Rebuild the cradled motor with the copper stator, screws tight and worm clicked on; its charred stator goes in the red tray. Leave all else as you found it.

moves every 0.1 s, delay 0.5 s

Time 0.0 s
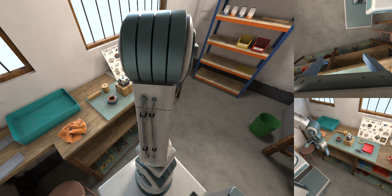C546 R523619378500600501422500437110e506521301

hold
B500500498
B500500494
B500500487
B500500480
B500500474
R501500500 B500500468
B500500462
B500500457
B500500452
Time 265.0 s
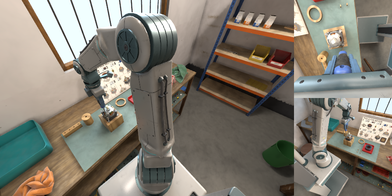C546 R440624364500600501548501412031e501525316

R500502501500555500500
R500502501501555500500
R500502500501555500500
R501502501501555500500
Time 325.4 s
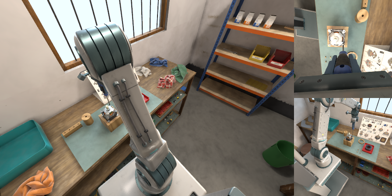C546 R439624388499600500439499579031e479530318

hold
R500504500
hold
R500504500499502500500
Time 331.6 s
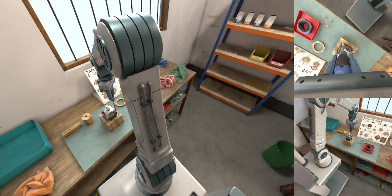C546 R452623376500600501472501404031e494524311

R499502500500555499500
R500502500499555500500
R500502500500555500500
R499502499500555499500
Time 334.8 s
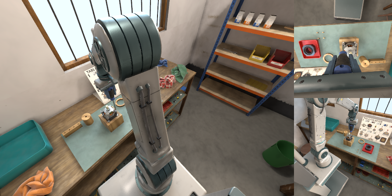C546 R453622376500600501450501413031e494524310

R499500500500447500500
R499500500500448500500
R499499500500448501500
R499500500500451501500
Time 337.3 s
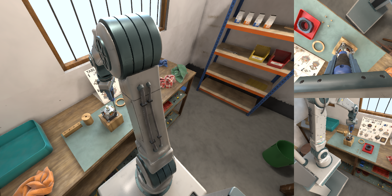C546 R452623376501600501474501403031e494524311

R499502500500554500500
R498502500500554500500
R499502500501554500500
R499502500501554500500
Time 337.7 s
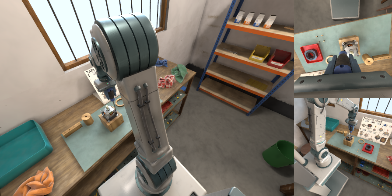C546 R452623376500600500408500460031e492524310

R499502501500554500500
R499502501500554500500
R499502501501554500500
R499502501501554500500
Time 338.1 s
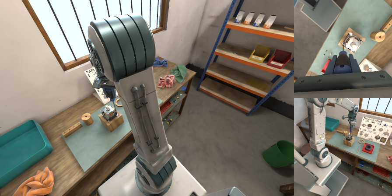C546 R452623376500600500404500528031e491524309

R500502501500554500500
R500501501500551500500
R500498500501532500500
R500494500500508500500
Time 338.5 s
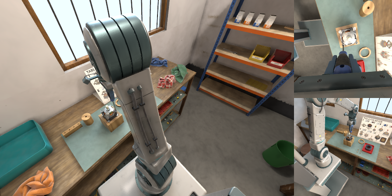C546 R451624376499600500453500588031e490524308

R500494500500480500500
R501497501500458500500
R501499500500449500500
R501500499500448500500
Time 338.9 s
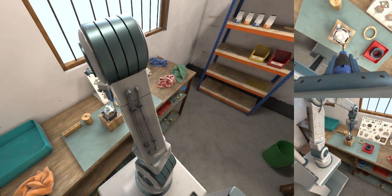C546 R451624376499600501525500597031e489524307

R501500499500447500500
R500500499499447500500
R500500500499447500500
R501500500500447500500
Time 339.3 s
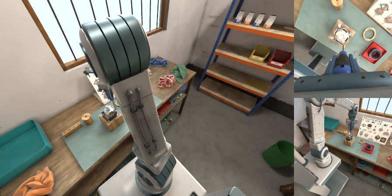C546 R452622376499600501487499599031e490524307

R502499500500448500500
R501499500500448500500
R501500501500447500500
R501500501500447500500
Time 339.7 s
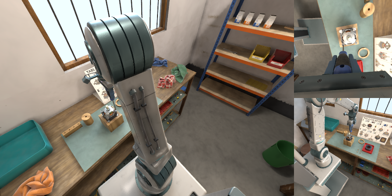C546 R452622376499600500414500552031e491524308

R501500500500447500500
R500500500500447500500
R500500501500447500500
R500500501500447500500
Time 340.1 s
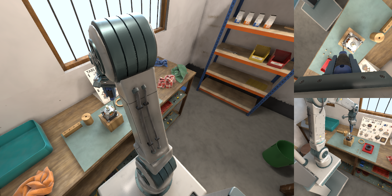C546 R452622376500600500401500485031e493524309

R500500501500447500500
R500500501500447500500
R500499501500447500500
R500499501500447500500
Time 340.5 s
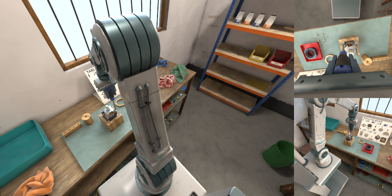C546 R452622376500600501442501418031e494524310

R499499500500447500500
R499500500500447500500
R499500500500447501500
R500500500500451501500
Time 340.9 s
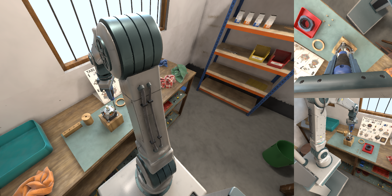C546 R452622377501600501518501402031e495524311

R500504500500470500500
R500507500500489500500
R500506500
R500502500
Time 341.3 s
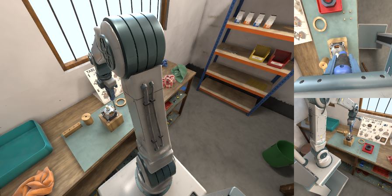C546 R452622377500600502583501445031e496524311

hold
hold
R500502500500523500500
R500502500500545500500
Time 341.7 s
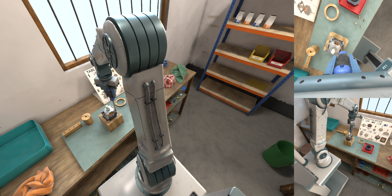C546 R452624377500600502598501479031e497524312

R500502500500553500500
R500502500500554500500
R500502500500554500500
R499502499500554500500
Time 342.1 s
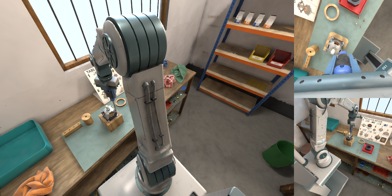C546 R452623377500600502594501467031e496524312

R499502499500554501500
R499502499500554501500
R499502500500554501500
R499502500500554501500
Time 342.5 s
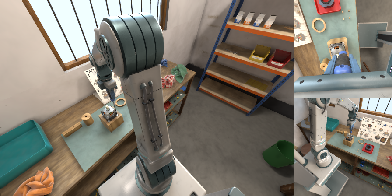C546 R452624377501600501543501410031e495524312

R499502500500554501500
R498502500500555501500
R498502500500555501500
R498502500501554501500
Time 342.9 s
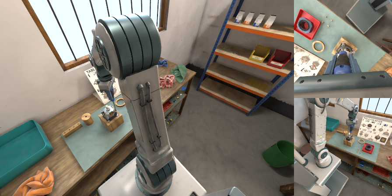C546 R452624376501600501474501403031e493524311

R498502500501554501500
R498502500501554501500
R498502501501554501500
R498502501501554501500
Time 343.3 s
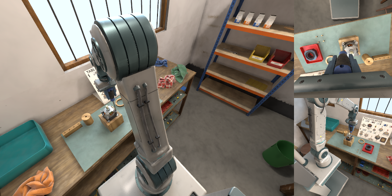C546 R452624376501600499408500461031e492524310

R498502502501554501500
R498502502501554501500
R499502502501554500500
R499502502501554500500e493501495
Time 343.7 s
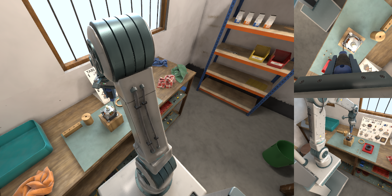C546 R452624376500600500404500529031e491524309

R500502502501555501500
R499501501501551500500
R499498501501532500500
R500494501501508500500
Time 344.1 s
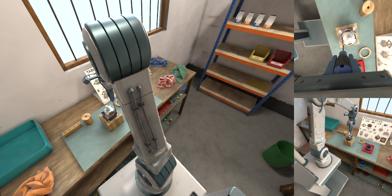C546 R451624376499600500454500589031e489524308

R500494501501480501500
R501497500500458500500
R501499499500449500500
R500500499500448500500
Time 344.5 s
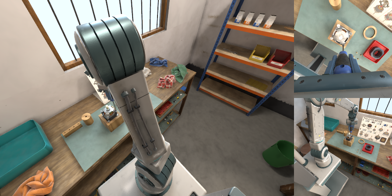C546 R451624376499600500526500597031e487525307

R501500499500447500500
R501500500499447500500
R500500500499447500500
R500500500500447500500
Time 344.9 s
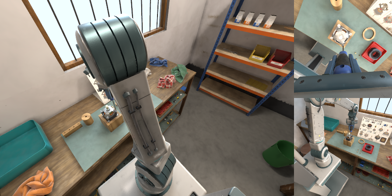C546 R451622376499600501478499598031e489524306

R501499499500447500500
R502499500500448500500
R501500500500448500500
R500500500500447500500
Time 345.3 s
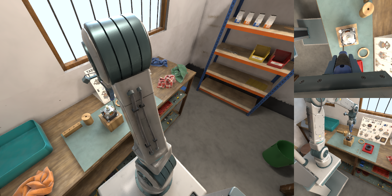C546 R451622376499600500415499552031e490524308

R501500500500447500500
R501500501500447500500
R501500501500447500500
R500500501500447500500
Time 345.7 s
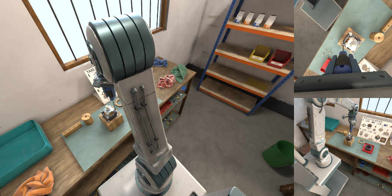C546 R452622376500600500401500486031e492524309

R500500501500447500500
R500499501500447500500
R500499500500447500500
R500500500500447500500
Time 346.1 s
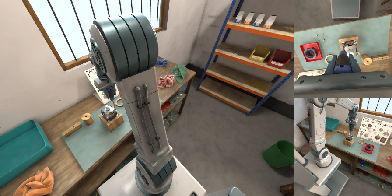C546 R452622376500600500450500414031e493524309

R500500501500447500500
R500500501500447500500
R499499500500447501500
R499500500500451501500
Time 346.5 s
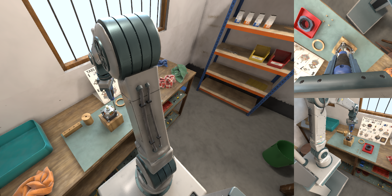C546 R452622377501600501517501402031e494524310

R500504500500470500500
R500507500500489500500
R499505500
R500502500
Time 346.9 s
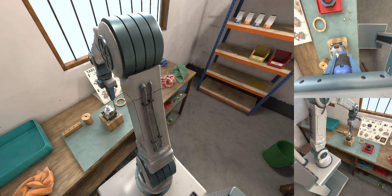C546 R452622377500600501583500444031e496524311

hold
hold
R500502500500523500500
R500502499500545500500
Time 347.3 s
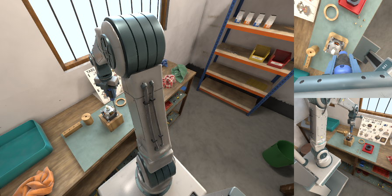C546 R452623377500600501598501478031e496524312

R499502499500553500500
R499502499500554500500
R500502500500554501500
R500502500500554501500
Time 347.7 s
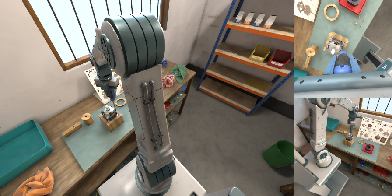C546 R452623377500600501594501466031e495524312

R499502499500554501500
R499502499500554501500
R499502499500554501500
R498502500500554501500
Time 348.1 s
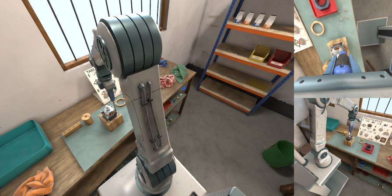C546 R452624377501600501542501409031e494524311

R498502500500554501500
R498502500500554501500
R498502500501554501500
R498502500501554501500
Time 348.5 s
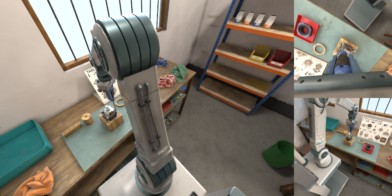C546 R452624376501600501464501407031e493524310

R498502501501554501500
R498502501501555502500
R498502501501555501500
R498502501501554501500
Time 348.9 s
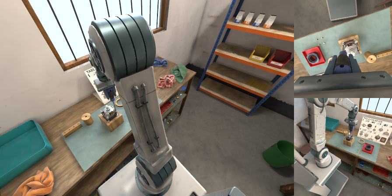C546 R452624376501600500408501461031e491524310

R499502502501554501500
R499502502501554501500
R499502502501554501500e493500495
R499502501501554500500
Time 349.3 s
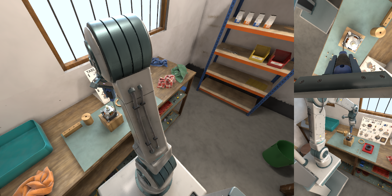C546 R451624376500600499408500539031e490524309

R499502501502554500500
R500501501501551500500
R500498502501532501500
R500494501501508500500
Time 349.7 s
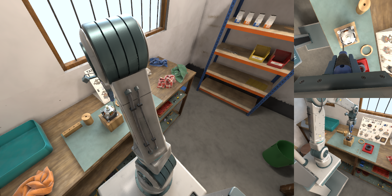C546 R451624376499600499464500593031e487525308

R500494501501480500500
R501497500500458500500
R501499500500449500500
R500500500500448500500
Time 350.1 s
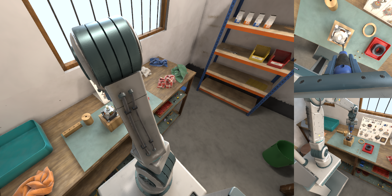C546 R451624376499600500529500596031e486525306

R500500499500447500500
R500500499499447500500
R501499500499447500500
R501499500500447500500
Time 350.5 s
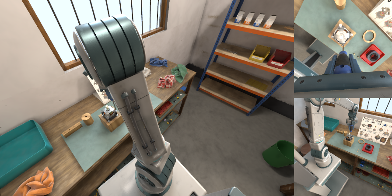C546 R451622376499600501470499595031e488524306

R501500500500447500500
R501500499500447500500
R501500500500447500500
R501500500500448500500
